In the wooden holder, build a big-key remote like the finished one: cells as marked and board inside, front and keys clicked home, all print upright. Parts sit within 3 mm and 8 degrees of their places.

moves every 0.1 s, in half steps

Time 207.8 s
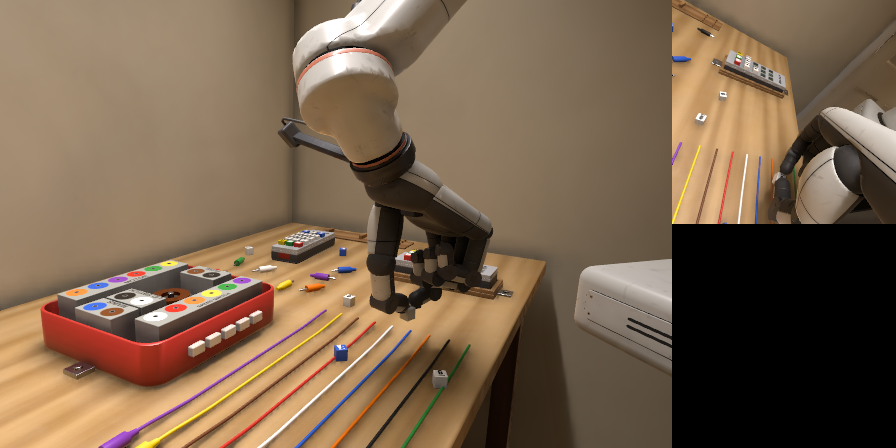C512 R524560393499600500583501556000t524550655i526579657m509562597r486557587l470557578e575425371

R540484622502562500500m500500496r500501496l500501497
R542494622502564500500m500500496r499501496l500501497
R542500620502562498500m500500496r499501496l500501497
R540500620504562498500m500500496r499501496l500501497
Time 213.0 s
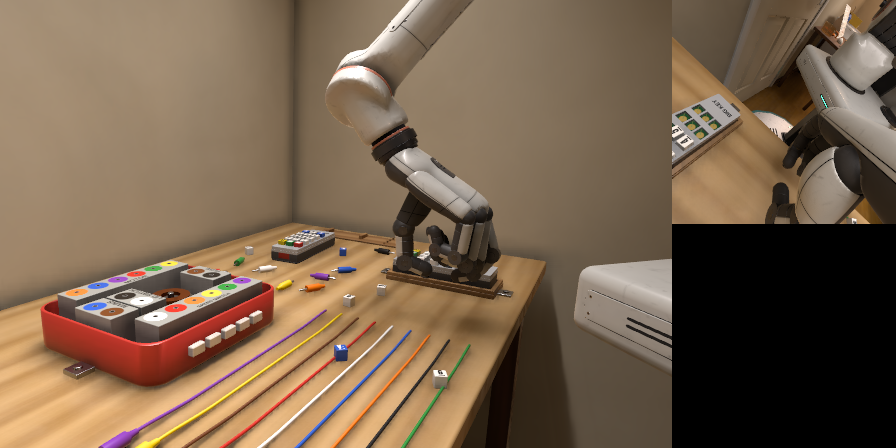C512 R537561416496600502596504471011t524543655i525590657m509562605r486558593l470555585e577425392

R478498370496480496500
R476500366496480498500
R476504368496480498500
R476512374496480498500
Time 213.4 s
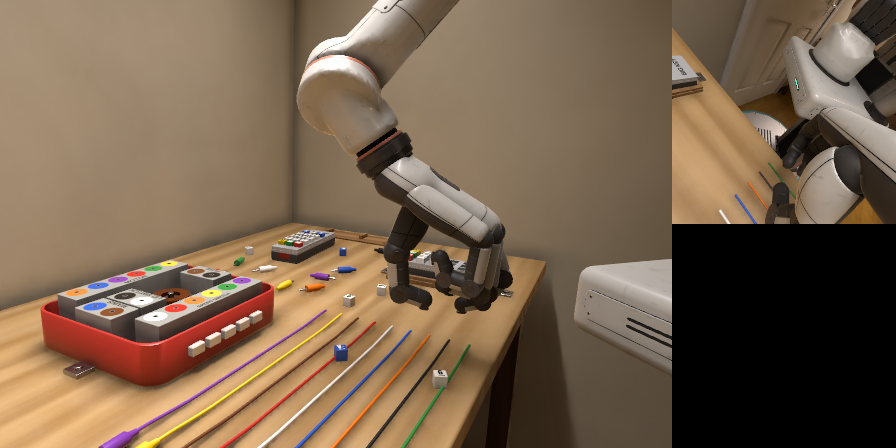C512 R533561391499600501599501484011t524543655i525590657m509562605r486557594l470555585e574425379

R480526396496484500500
R486538424496488500500
R492536460
R496526486
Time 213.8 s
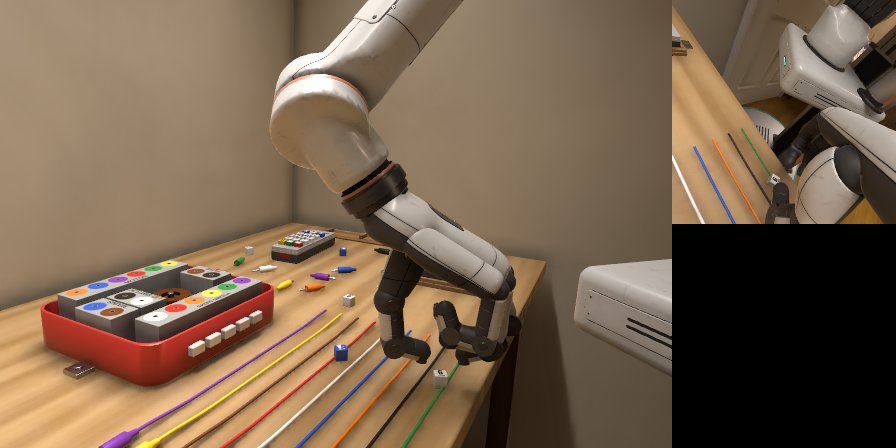C512 R529567370500600501600500496011t524543655i525590657m509562605r486557594l470555585e568430370

R498514500
R500504502
hold
hold
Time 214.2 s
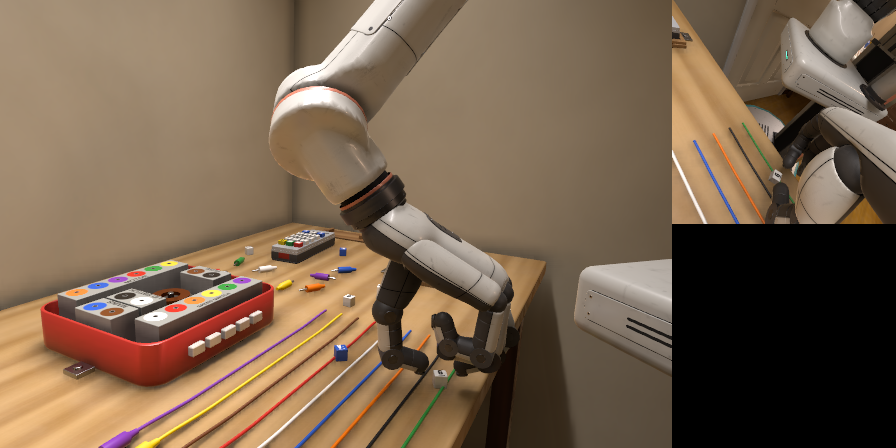C512 R528570369500600500600500495011t524543655i525590657m509562605r486557594l470555585e567431371

hold
hold
R502498502
R502500504
hold
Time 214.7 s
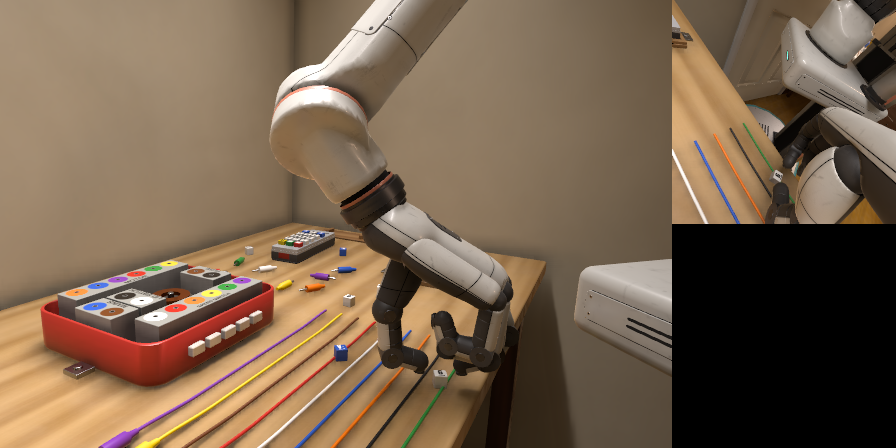C512 R529570370500600500600500495011t524543655i525590657m509562605r486557594l470555585e567431371

hold
hold
R504502502500498500500t500505500i500495500
R506508504
R506508504i500495500
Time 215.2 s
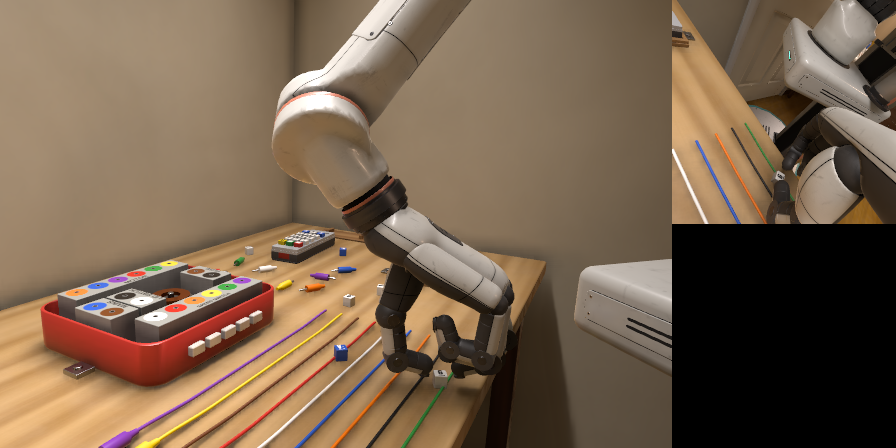C512 R529571370500600500600500496005t524547655i525586657m509562605r486557594l470555585e566431371

Rt500503500i501495500
R502500502i501495500
Rt500503500i501495500
Rt500503500i500495500
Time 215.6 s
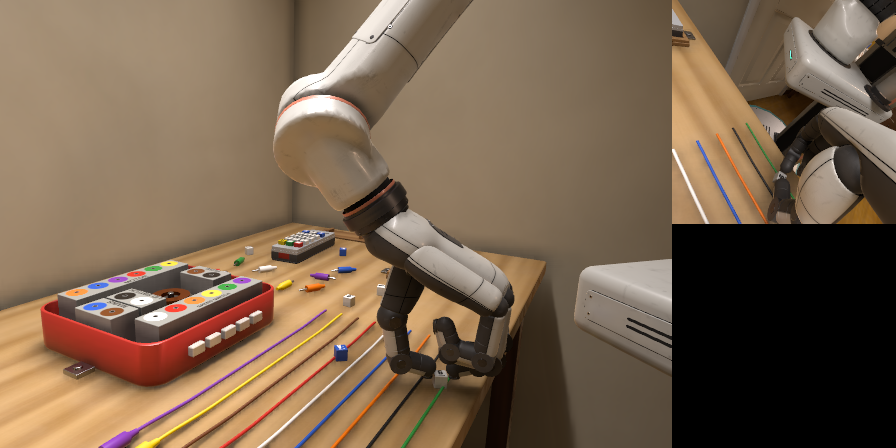C512 R529572371500600500600500496000t524550655i526581657m509562605r486557594l470555585e566431371

Rt500504500i500495500
Rt500500499i500499499
R502496502t501504497i501496497m500500499r500500499l501501498
R504484508500496500500t501508495i501492495m500500495r500500496l501501496
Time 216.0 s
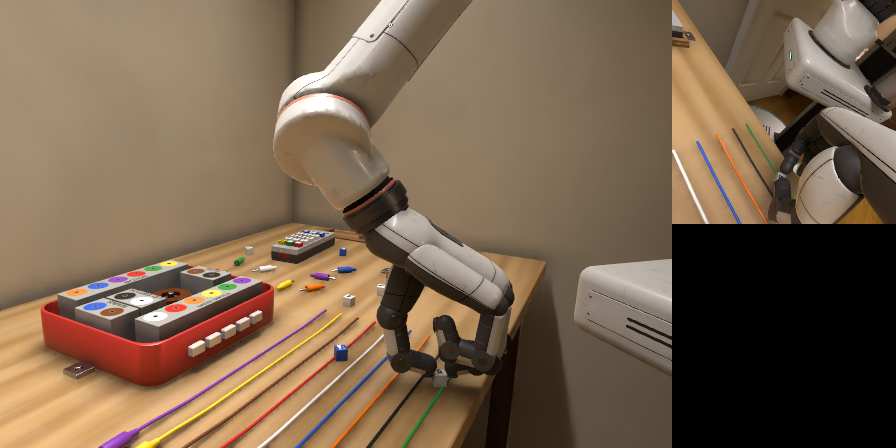C512 R529571371500600500600500496000t524550655i526580657m509562604r486557593l470556584e566431371

R506468520500492500500t502511494i502489494
R512452554500482500500m500500495r500500496l501501496
R520444588502472500500t501512495m500500496r500500496l501501496
R526454614502464500500m500500496r500500496
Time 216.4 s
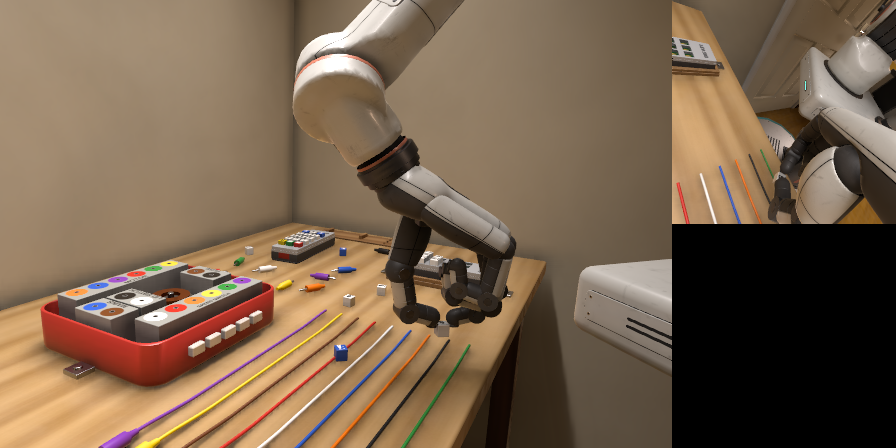C512 R532561385499600499599501513000t524550655i526579657m509562598r486557587l470557579e574425374

R528472626502460500500m500500496r499501496l500501497
R528488632502458500500t502512494m500500496r499501496l500500497
R530496634504458500500m500500496r500501496l500501497
R530500634506458500500m500500496r500501496l500501497
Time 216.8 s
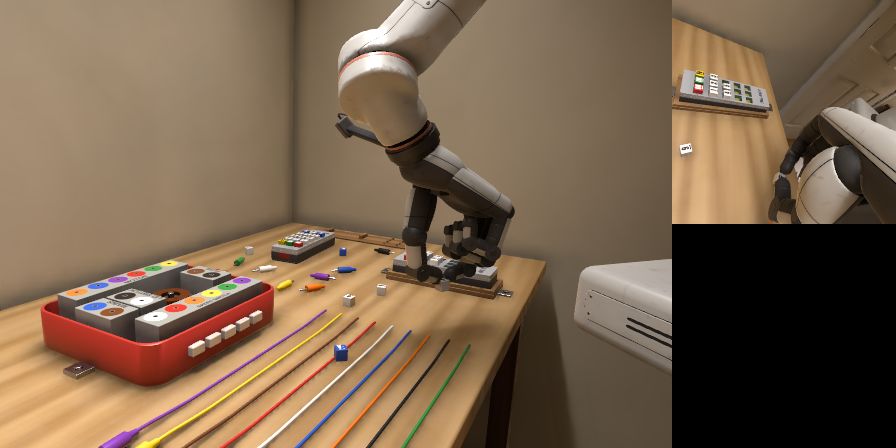C512 R538558413499600498590502543000t524550655i526579657m509562593r486558583l470558575e582420381

R530500632506458500500
R530498632506458500500m500501497r499502498l500501498
R530498632506458500500
R528498630504458500500
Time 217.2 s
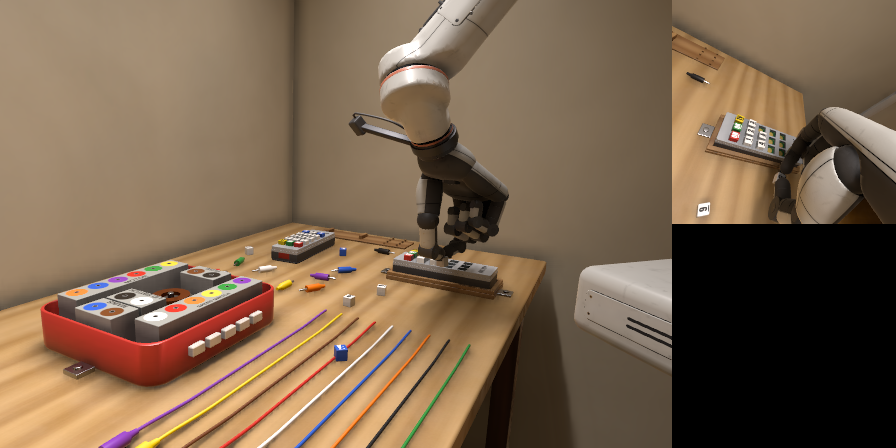C512 R544558442499600497572503569000t524550655i526579657m509563589r486560580l469559573e589418388

R528500626504460500500m500501499r500502499
R524500602506468500500
R518502574506476500500
R510504540506486500500
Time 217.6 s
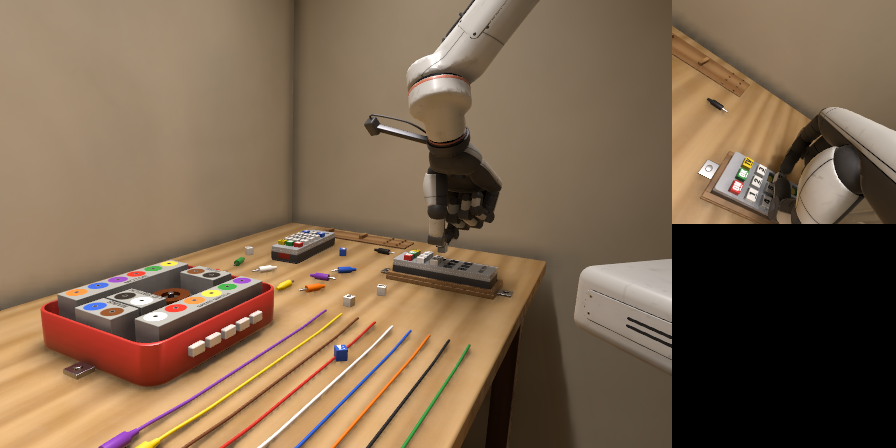C512 R549559462499600497555503584000t524550655i526579657m509564589r486561580l469559572e594418394

R504504514
hold
hold
hold
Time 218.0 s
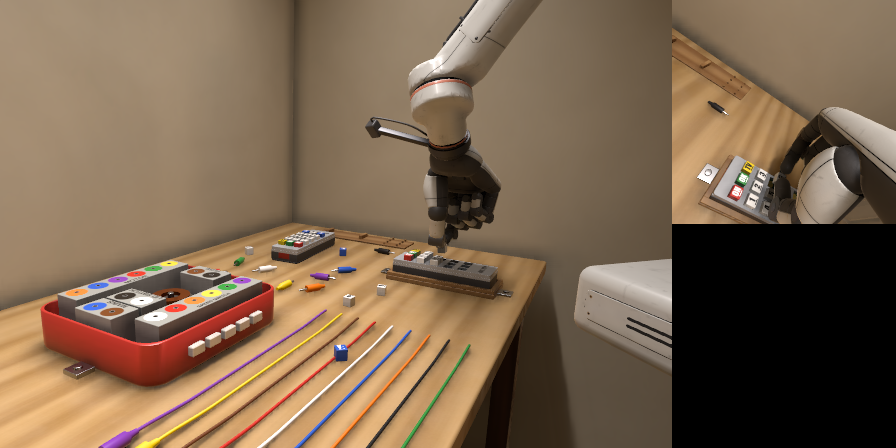C512 R549559463499600499554501584000t524550655i526579657m509564589r486561580l469559572e593418395

hold
hold
hold
R502498498
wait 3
R504504500500500506500
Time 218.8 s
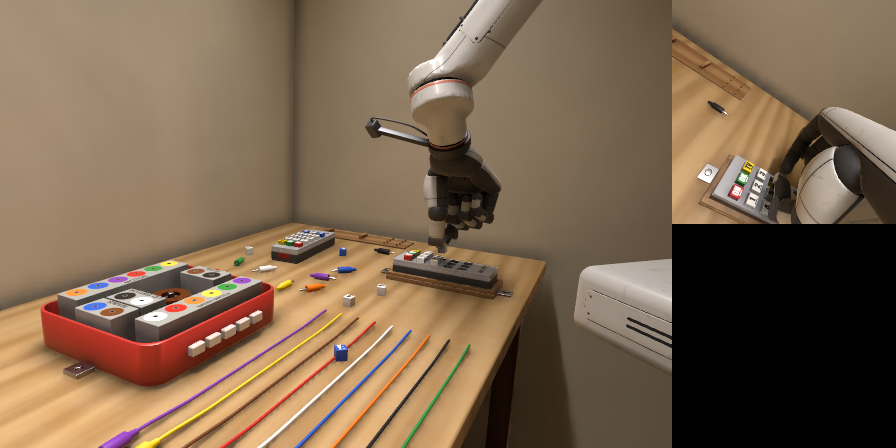C512 R549559463499600499554501584000t524550655i526579657m509564589r486561580l469559572e593418395

R504508498502500510500
R504510498502500510500
R502508498
R502506500500500504500
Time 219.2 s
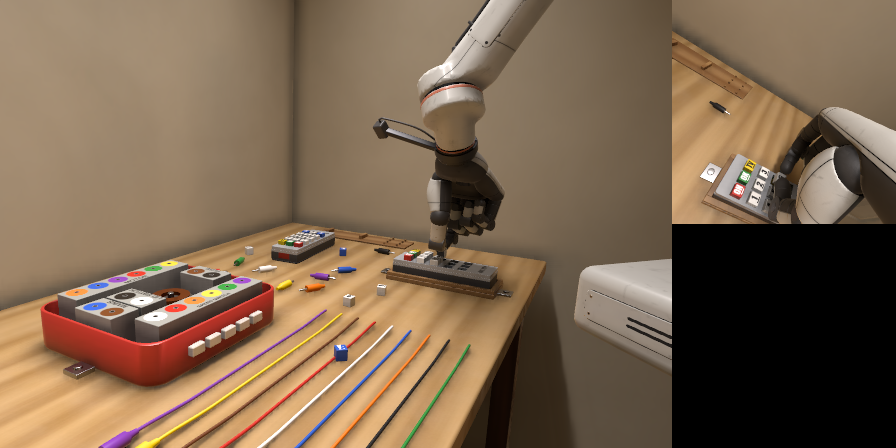C512 R548562463493600500554504584000t524550655i526579657m509564589r486561580l469559572e594417395

R502506500
R504506500
hold
R502500498
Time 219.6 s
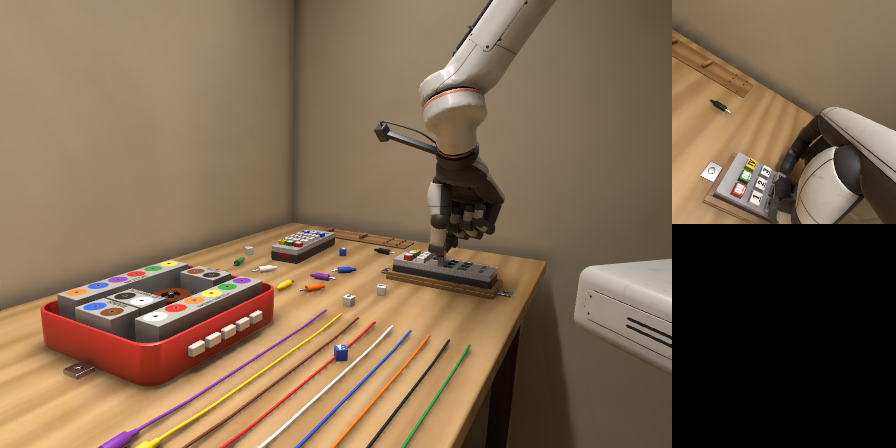C512 R548563463492600500554504584000t524550655i526579657m509564589r486561580l469559572e594418395

hold
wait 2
R502500500t501506497i501495498
Rt500499500i500499500
Ri500501500
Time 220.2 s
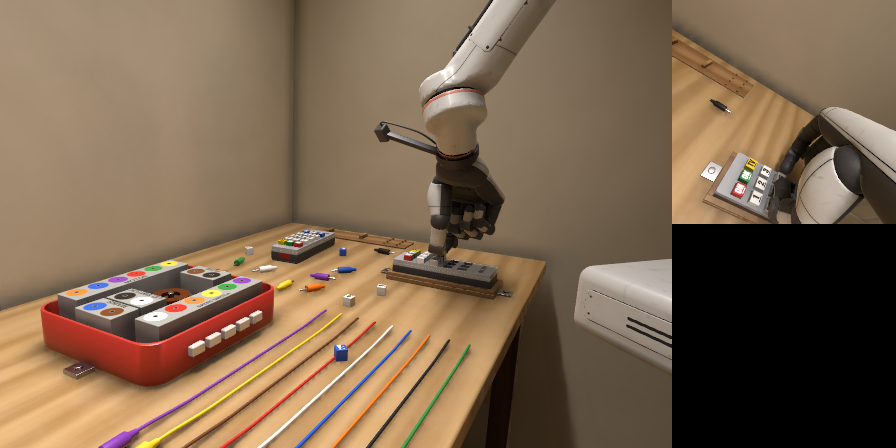C512 R548563463492600500554504584000t524550655i526580657m509564589r486561580l469559572e594418395

R502496500t500498500i500502500
R502492500t500497500i500503500
R502488500t500493500i499508500m500498507r500500504l500500503
R502488498i498509500m500499508r500499506l500499505
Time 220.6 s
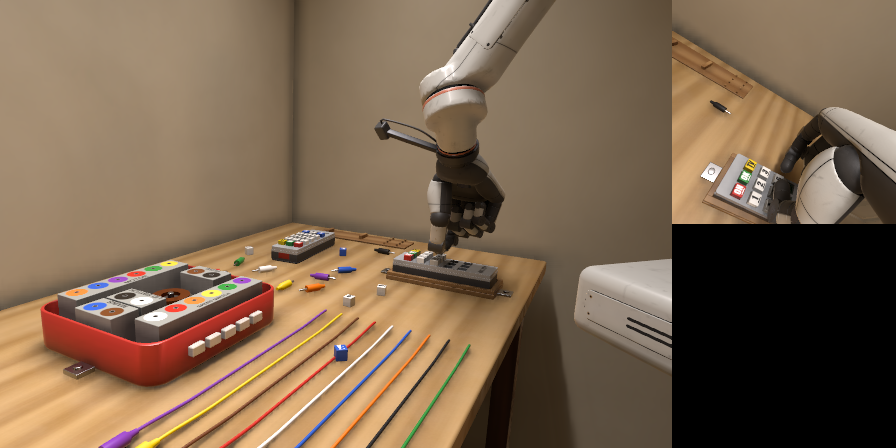C512 R548562463492600500554504584005t524547655i526583657m509563590r486561580l469559573e595417394

R498490498500498500500i499507500m500499508r500497510l501497509
R478494496500490498500t500499500m499500509l501498505
R452496494500480498500m499500508r499500504
R420500490500466498500m500500506r500500503l500500502
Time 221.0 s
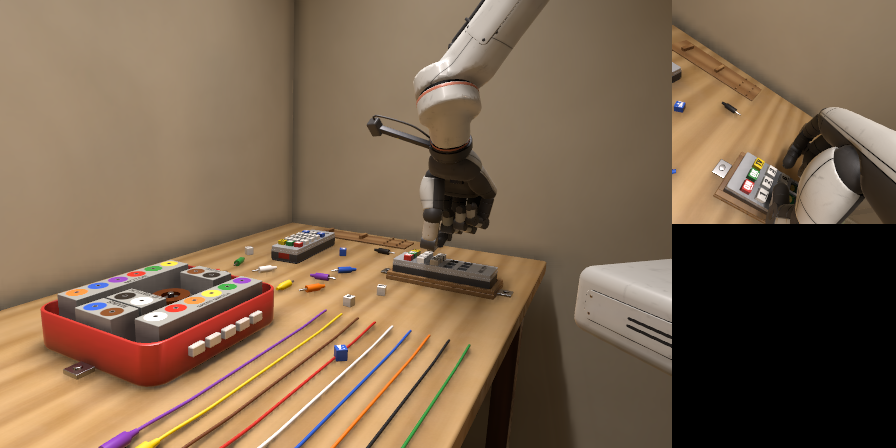C512 R543561462493600499548504588012t524543655i525590657m509562602r486558590l469557580e593418394

R392498486502456498500m500500503r500500503
R380498482502452500500l500500502
R376498482500448500500r500499502l501500502
R378498484500448500500m500500501
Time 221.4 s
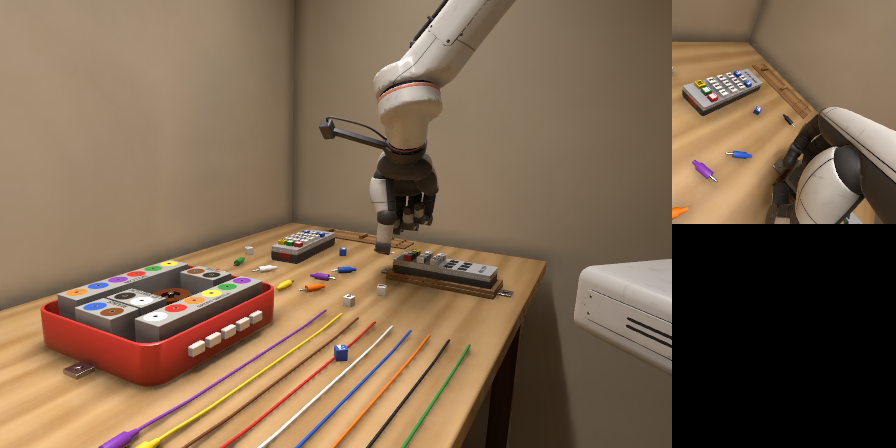C512 R518561458496600498514503599012t524543655i525590657m509562605r486558593l469557583e585421394

R374496484500448500500l501499501
R374496482502448502500l500499501
R374496482502448502500
R374496482502448502500
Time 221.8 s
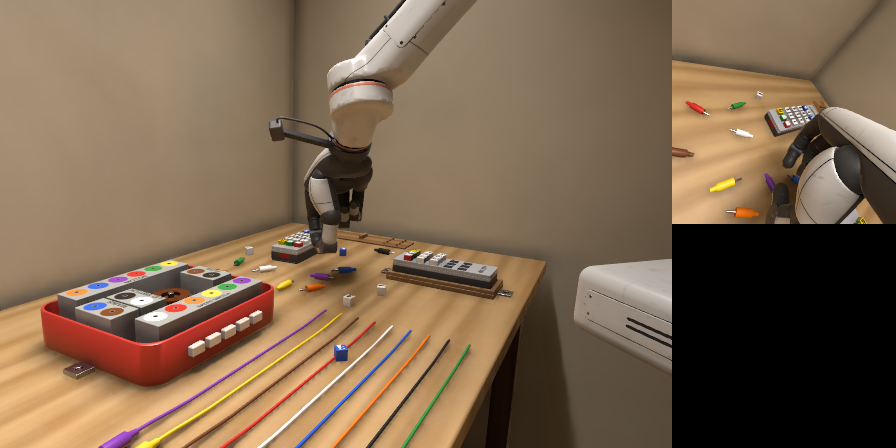C512 R490561455500600498475502597012t524543655i525590657m509562605r486557594l469556584e575427395

R374496484502448502500
R374496482502448504500
R376496482502450504500
R386500486502454504500
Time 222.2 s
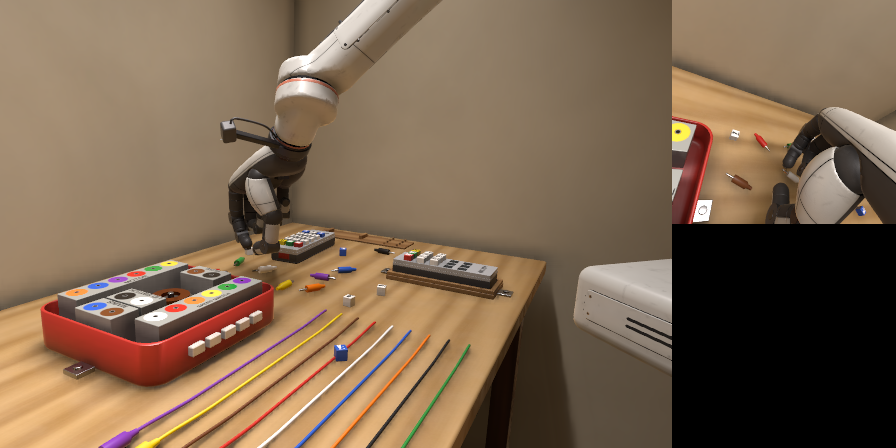C512 R463561451502600499440502580012t524543655i525590657m509562605r486557594l469555585e565436397

R392508488502456504500
R410518490502462504500
R430530492500470506500
R458530496500482506500
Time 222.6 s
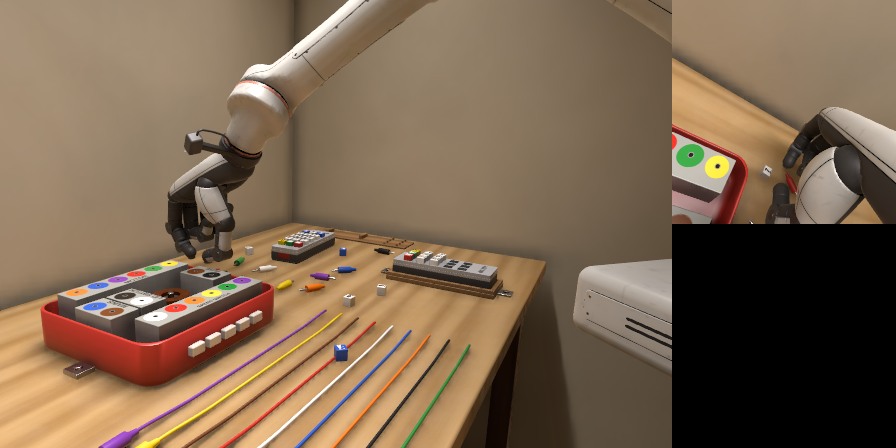C512 R443566448502600500420502559012t524543655i525590657m509562605r486557594l469555585e555449401

R484524500
R498512500
hold
R504500500500500502500
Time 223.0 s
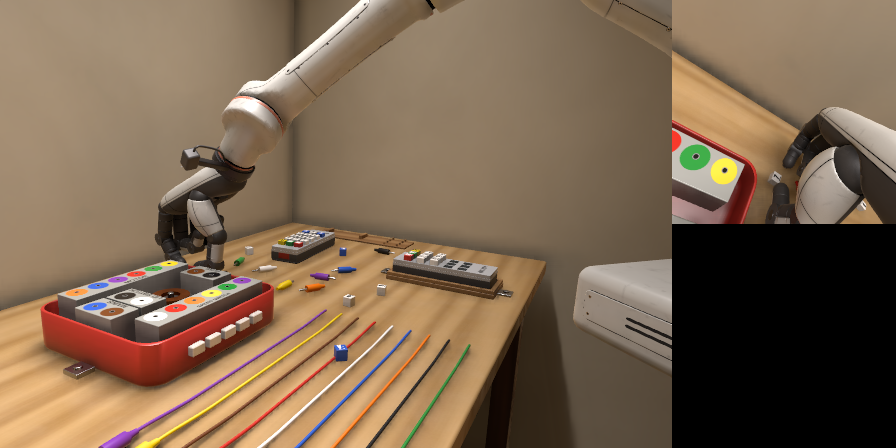C512 R440570448500600500418500557012t524543655i525590657m509562605r486557594l469555585e553452401

hold
Rt501501500i500498500
R500500498t500505500i500495500
R498506496500502500500i500495500
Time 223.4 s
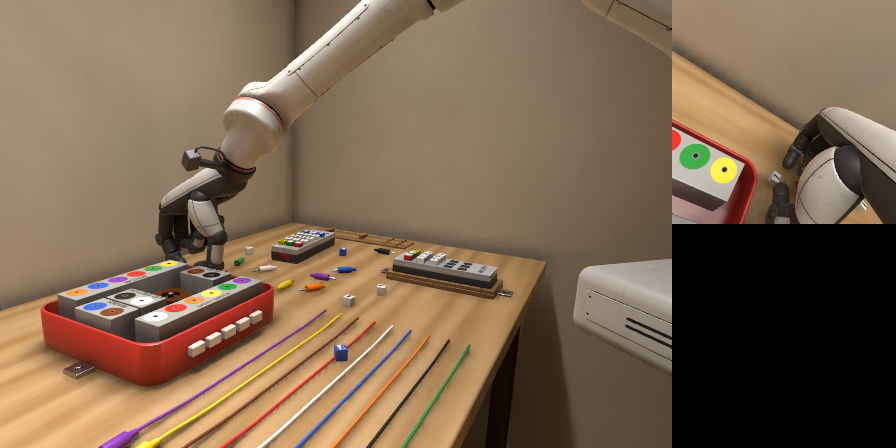C512 R440570448500600500418500557010t524544655i525589657m509562605r486557594l469555585e553452402

R498508496t500504500i501494500
R500504496t500503500i501494500
R502500498i500494500
Rt500503500i500494500
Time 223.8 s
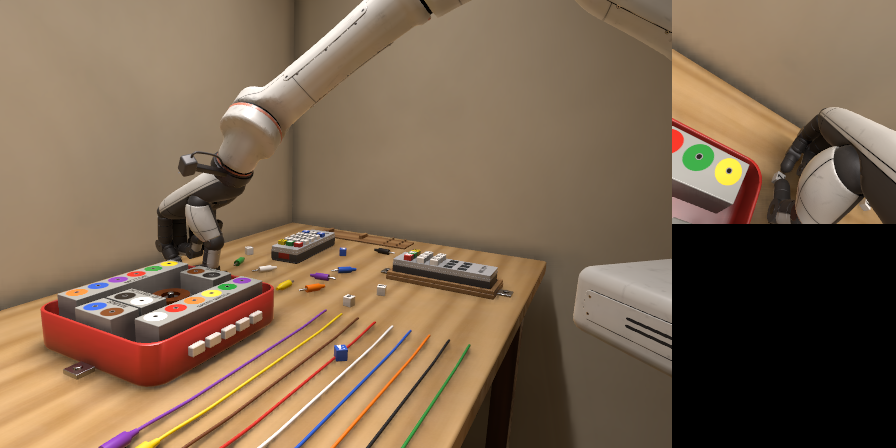C512 R440572447500600500418500558001t524549655i526582657m509562605r486557594l469555585e552453401

Rt500503500i500494500
Rt500504499i501494499
Rt501501499i501498498
Rt501505497i501494496m500500497r500500497l501500498
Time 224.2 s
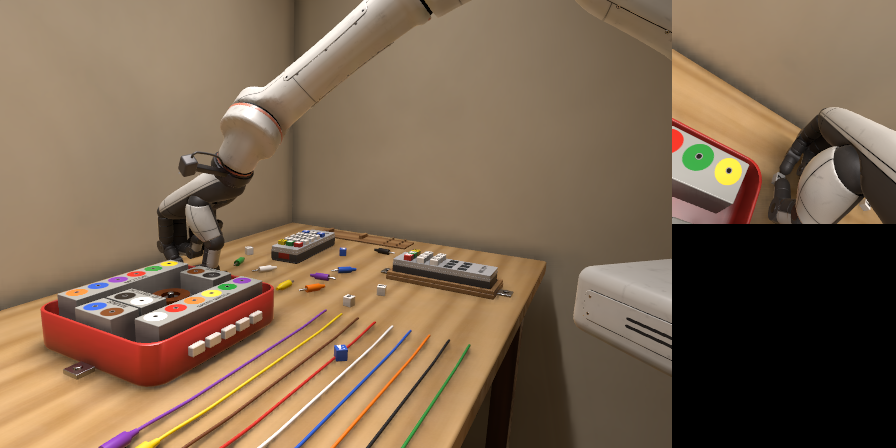C512 R440572448500600500418500558000t524550655i526579658m509562605r486557594l469555585e552453401

R508486500500502500500t502510495i502490494m500499495r500500496l501501496
R516470500500506500500t502512494i502489494r500500496
R546452500500518502500t501513494i502488494m500500495r500500496l501501496
R582442500498532500500m500500495r500500496l501501497
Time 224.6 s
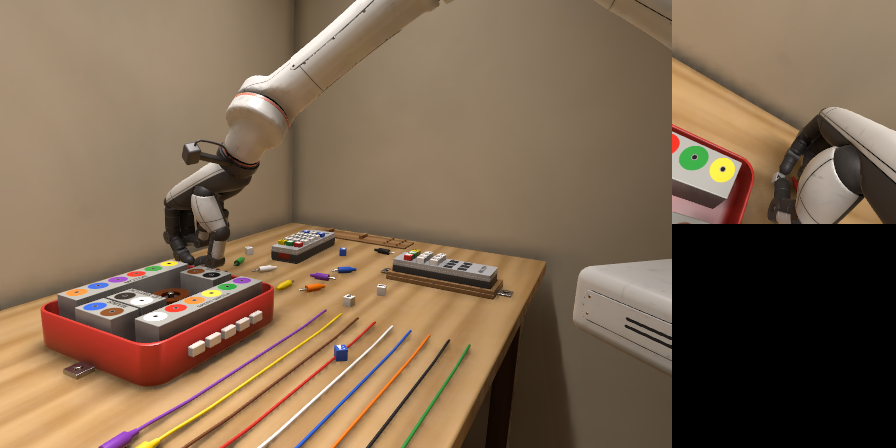C512 R444567448500600500422500563000t524550655i526578657m509561600r486557589l470557580e556447400

R608448504498542500500r500501496l501501497
R626466506498550498500t502513494m500500496r500501496l500501497
R632486504498552498500m500500496r500501496l500501497
R634494504500554496500
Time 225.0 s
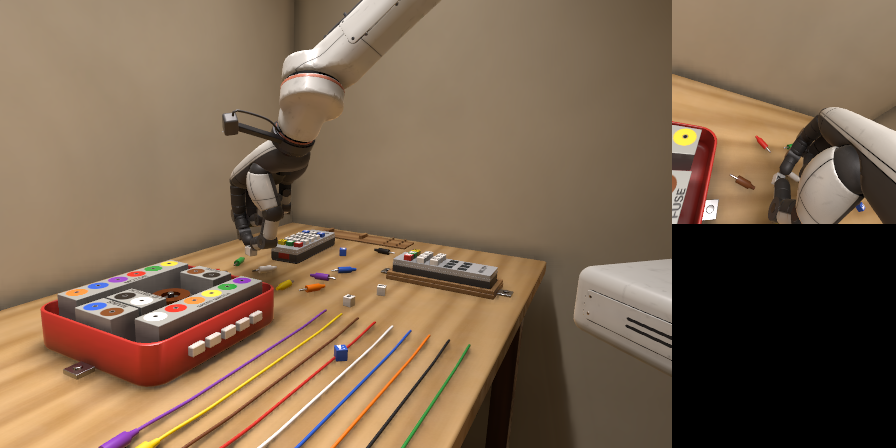C512 R470559449497600498449500586000t524550655i526578657m509561594r486558584l470558576e570431395

R636498504500554496500m500501496r499501496l500501497
R638500504498554496500
R640502506498554496500
R638502506498554496500m500502498r500502498l500501499
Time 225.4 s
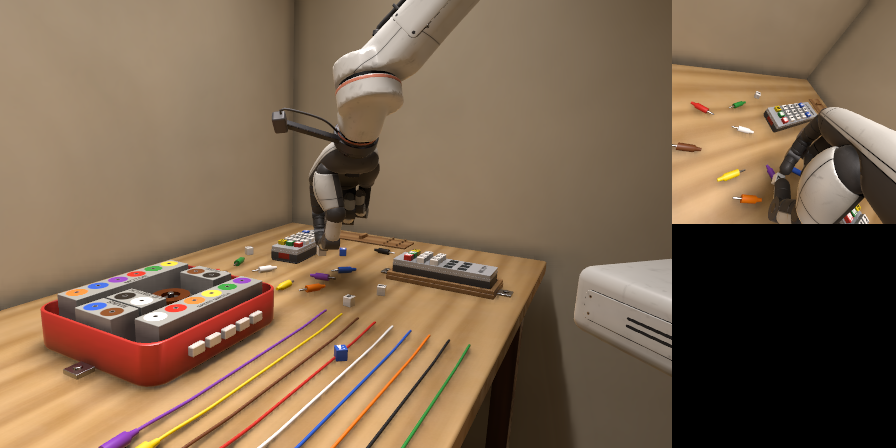C512 R499558450496600499487501599000t524550656i526578657m509562590r486559581l469559573e581423391

R638502506498554498500
R638500506498554498500
R638500504498554496500
R638500504498556496500
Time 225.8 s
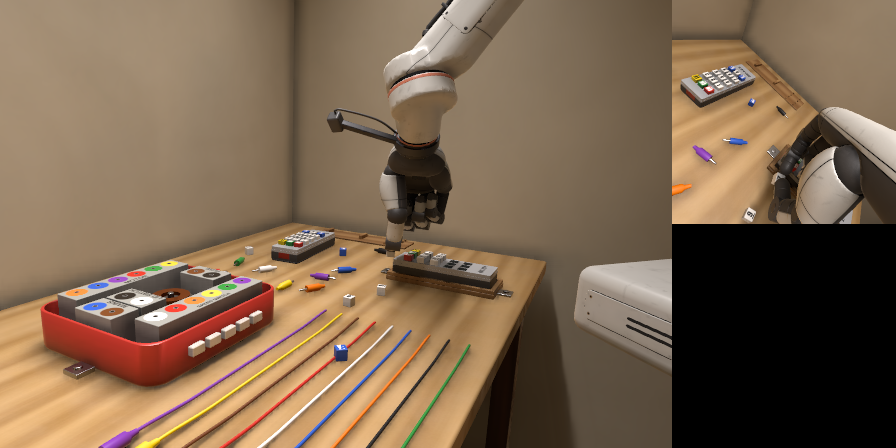C512 R528558451495600499527502596000t524550656i526578657m509564589r486560580l469560573e591417389

R620502504500548496500
R594504504500538496500
R558504502498524496500
R528504500
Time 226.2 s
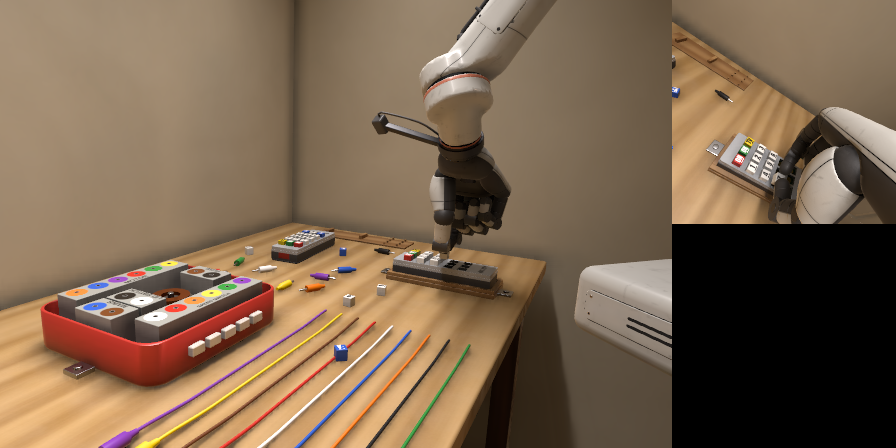C512 R548559452495600500553503585000t524550656i526578657m509564589r486560580l469560573e597415389

R508504500500502498500
hold
hold
hold
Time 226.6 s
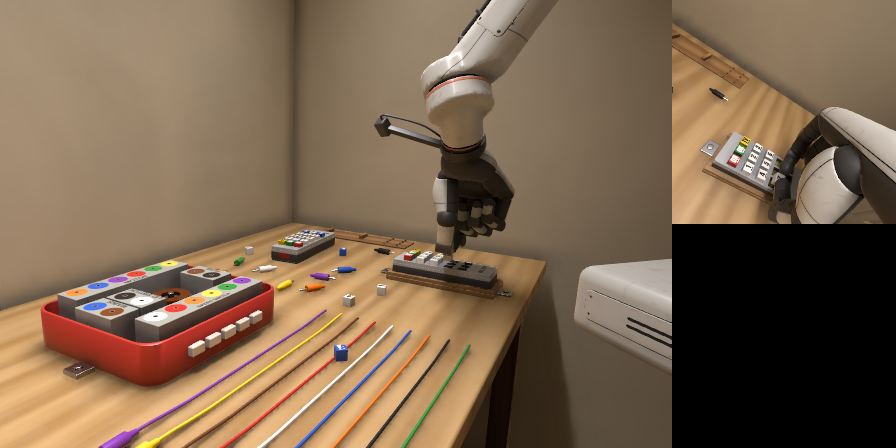C512 R549559452496600500554502584000t524550656i526578657m509564589r486560580l469560573e597415389

R504504500496504500500
R504508502494506500500
R504510502494504500500
R502508500
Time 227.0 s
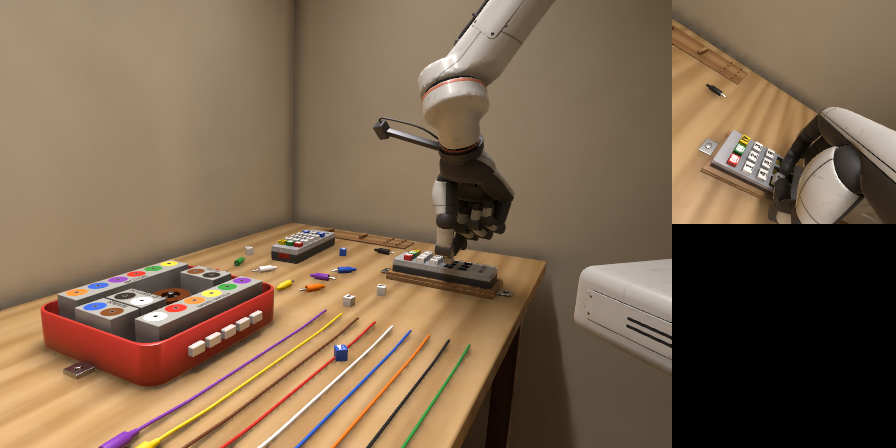C512 R550561452496600497557505582000t524550656i526578657m509564589r486560580l469560573e595416391

R502508500
R502506500
R502506500
R502504500
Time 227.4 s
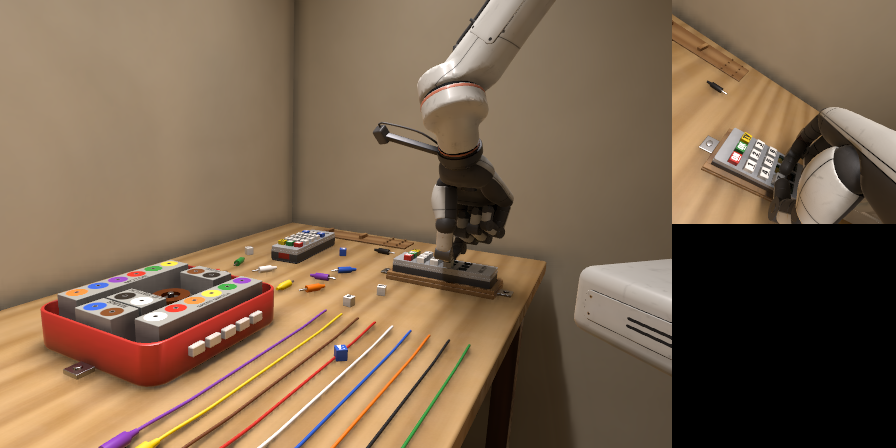C512 R550563452496600496557505582000t524550656i526578657m509564589r486560580l469560573e594417392

R502502500
hold
hold
R502500500t502510495i502492496
Rt501504499i501497499
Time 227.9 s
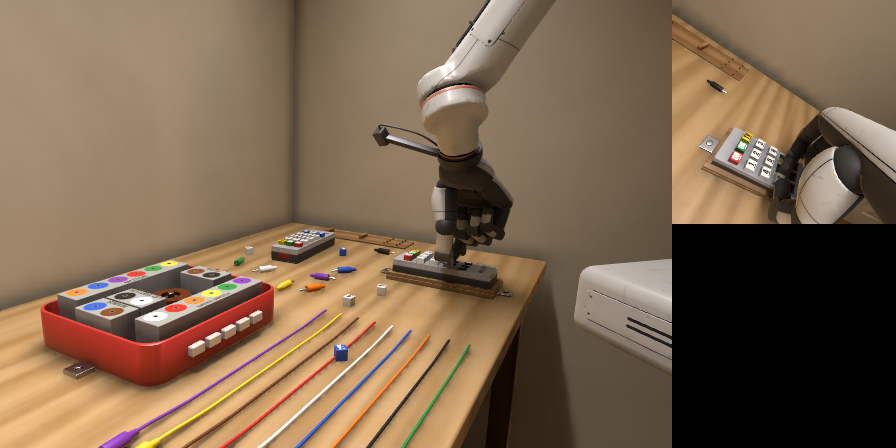C512 R550564452496600496557505582000t524550655i526578657m509564589r486560580l469560573e594417392

Rt500499500i500501500
R502496500t500498500
R502490500t500497500i499503500
R502486498t500495500i499507500m500499504r500499502l500499502
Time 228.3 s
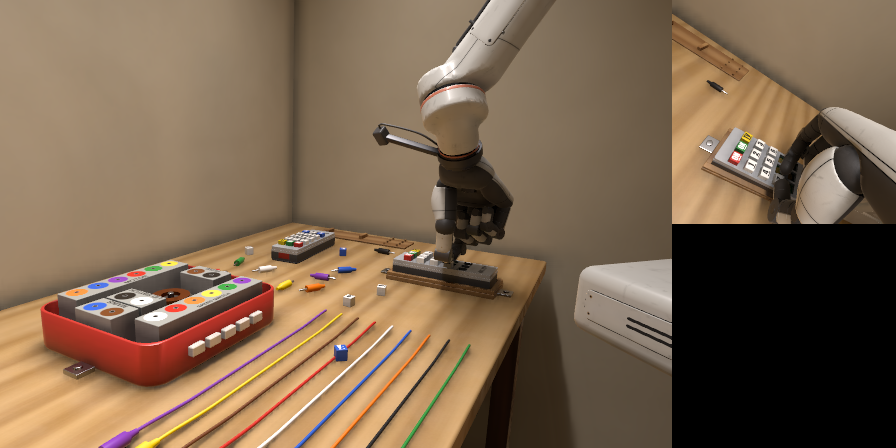C512 R550563452496600496557505582002t524548656i526580658m509564589r486560580l469560573e594417391

R502488500t500492499i499511499m500499508r500496505l501497507
R498492502500498500500t500496499m500499508r500498509l500498505
R476494512500490500500m500500509r500499505l501498507
R448496524500482500500m500499508r500500503l501498505
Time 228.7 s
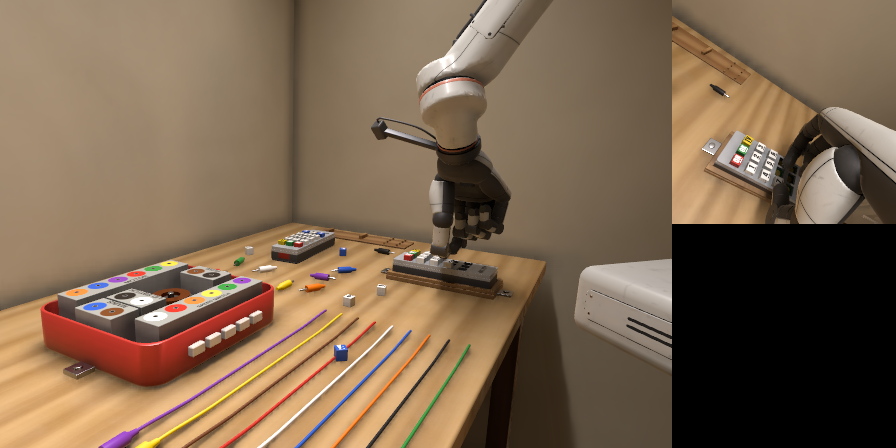C512 R547561453496600496554505584013t524542655i525590657m509563598r486557587l469557579e595417391

R418498538500472500500m500499507r500500503
R396498550502462500500l501499503
R384498554502458500500i500499500r500500503
R380498556502456500500r500500503
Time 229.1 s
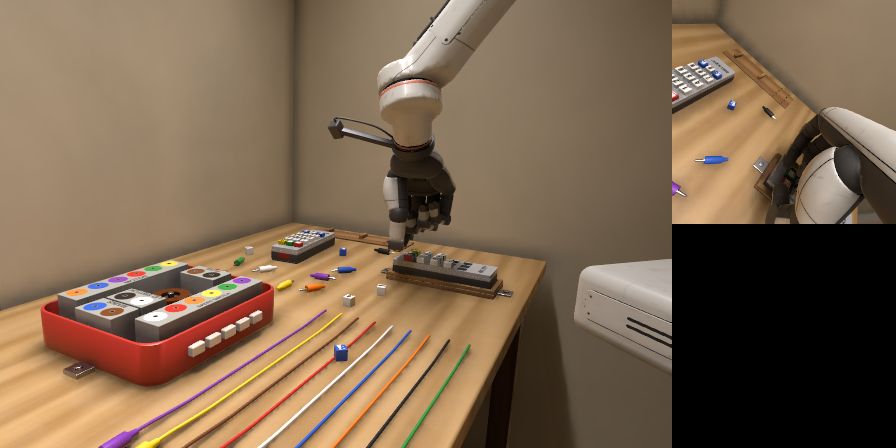C512 R526561463498600495530505595012t524543655i525591657m509562605r486557590l470555584e585422397

R382498556504456502500r500500503l500500501
R380496556504456502500
R380496556504456502500
R382496554504458504500r500500501
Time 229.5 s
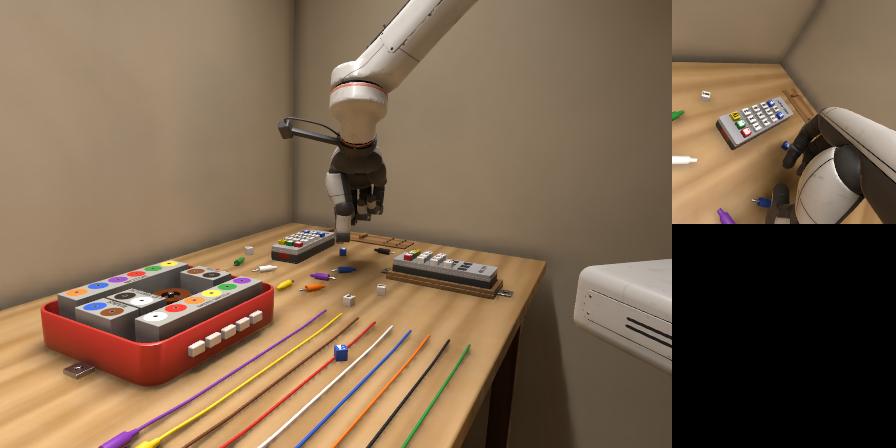C512 R500561475502600496498504600012t524543655i525590657m509562605r486557593l469555585e574431404

R382496556504458506500
R384496556504458504500
R384500556506456504500
R386508554506458506500
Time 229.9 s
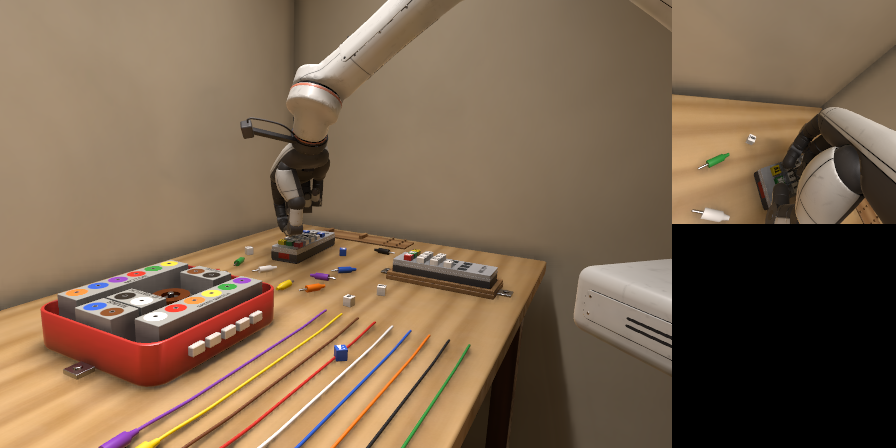C512 R474562487503600498466503594012t524543655i525590657m509562605r486557594l469555585e564444412

R410522544504468506500
R438532532502476506500
R466530518
R488522508502496506500
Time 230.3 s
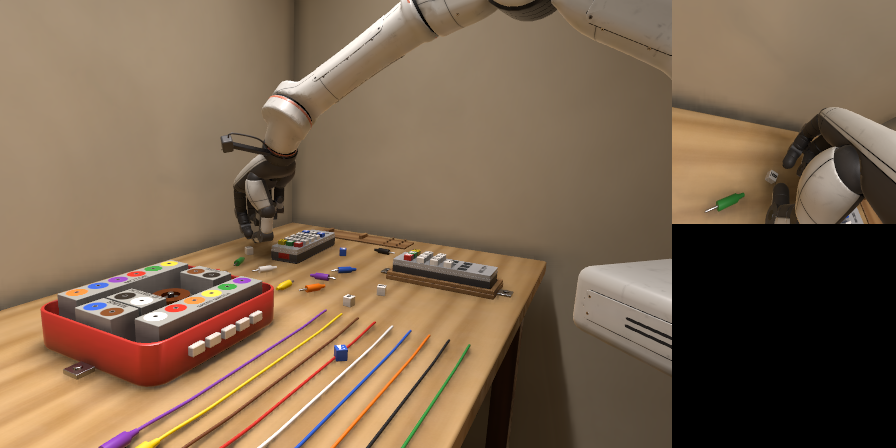C512 R459568494502600499449502586012t524543655i525590657m509562605r486557594l469555585e557459418

R500510502
hold
hold
hold
